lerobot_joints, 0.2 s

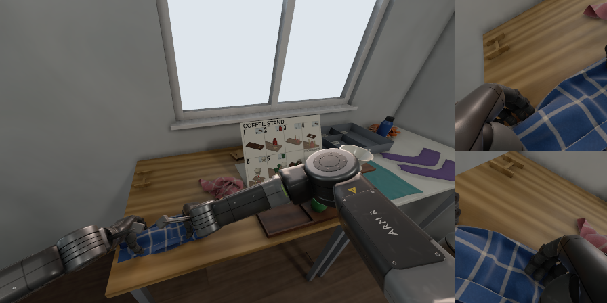R joints 95 12 -116 99 40 -54 108, 492 71 797, 0 22 -97, 99 14 3, 40, tips 16 18 124, 21 73 125, 4 73 125, -12 70 122, -28 71 109. L joints 52 61 -67 121 32 -62 78, 470 218 797, 6 -22 -97, -99 -15 -3, 65, tips 17 -9 125, 21 -88 125, 4 -89 125, -13 -86 122, -28 -88 109. Torso joints 244. Base. Camera 126 -11 1352, 82 -13 -55, -14 -99 1
{"right_j1.pos": 94.7, "right_j2.pos": 12.1, "right_j3.pos": -115.5, "right_j4.pos": 98.7, "right_j5.pos": 39.7, "right_j6.pos": -54.3, "right_j7.pos": 108.0, "right_grip.pos": 42, "right_thumb_x.pos": 15.5, "right_thumb_y.pos": 17.6, "right_thumb_z.pos": 124.2, "right_index_x.pos": 20.7, "right_index_y.pos": 72.9, "right_index_z.pos": 125.3, "right_middle_x.pos": 4.0, "right_middle_y.pos": 72.8, "right_middle_z.pos": 125.0, "right_ring_x.pos": -12.3, "right_ring_y.pos": 69.6, "right_ring_z.pos": 121.7, "right_little_x.pos": -27.8, "right_little_y.pos": 70.7, "right_little_z.pos": 109.4, "left_j1.pos": 51.7, "left_j2.pos": 60.5, "left_j3.pos": -66.6, "left_j4.pos": 120.5, "left_j5.pos": 31.6, "left_j6.pos": -62.4, "left_j7.pos": 78.2, "left_grip.pos": 68, "left_thumb_x.pos": 16.6, "left_thumb_y.pos": -8.7, "left_thumb_z.pos": 125.1, "left_index_x.pos": 20.6, "left_index_y.pos": -87.7, "left_index_z.pos": 125.5, "left_middle_x.pos": 4.0, "left_middle_y.pos": -89.3, "left_middle_z.pos": 125.4, "left_ring_x.pos": -12.7, "left_ring_y.pos": -86.0, "left_ring_z.pos": 121.6, "left_little_x.pos": -27.7, "left_little_y.pos": -88.2, "left_little_z.pos": 109.2, "t1.pos": 243.8, "forward.pos": 0.0, "left.pos": 0.0, "turn_left.pos": 0.0}

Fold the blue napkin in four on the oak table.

{"right_j1.pos": 94.5, "right_j2.pos": 12.2, "right_j3.pos": -115.6, "right_j4.pos": 98.8, "right_j5.pos": 39.7, "right_j6.pos": -54.2, "right_j7.pos": 108.1, "right_grip.pos": 41, "right_thumb_x.pos": 15.2, "right_thumb_y.pos": 17.3, "right_thumb_z.pos": 124.1, "right_index_x.pos": 20.7, "right_index_y.pos": 71.3, "right_index_z.pos": 125.3, "right_middle_x.pos": 4.0, "right_middle_y.pos": 70.9, "right_middle_z.pos": 125.0, "right_ring_x.pos": -12.3, "right_ring_y.pos": 66.7, "right_ring_z.pos": 121.7, "right_little_x.pos": -27.7, "right_little_y.pos": 69.3, "right_little_z.pos": 109.4, "left_j1.pos": 51.2, "left_j2.pos": 61.0, "left_j3.pos": -66.6, "left_j4.pos": 121.2, "left_j5.pos": 31.2, "left_j6.pos": -62.3, "left_j7.pos": 78.7, "left_grip.pos": 67, "left_thumb_x.pos": 15.2, "left_thumb_y.pos": -6.6, "left_thumb_z.pos": 125.1, "left_index_x.pos": 20.6, "left_index_y.pos": -86.1, "left_index_z.pos": 125.8, "left_middle_x.pos": 4.0, "left_middle_y.pos": -87.0, "left_middle_z.pos": 125.3, "left_ring_x.pos": -12.7, "left_ring_y.pos": -82.1, "left_ring_z.pos": 121.6, "left_little_x.pos": -27.6, "left_little_y.pos": -84.4, "left_little_z.pos": 108.7, "t1.pos": 243.6, "forward.pos": -0.1, "left.pos": 0.0, "turn_left.pos": 0.0}
